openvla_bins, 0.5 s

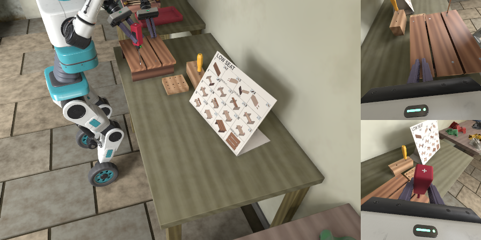R -217 -423 1486, 65 75 13, -55 58 -60, 42. L -166 -528 1798, 27 96 2, -93 26 -26, 9. Base. Camera 998, 0 -71 -70

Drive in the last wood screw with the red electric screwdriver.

128 128 128 128 128 128 55 128 128 128 128 128 128 19 128 128 128
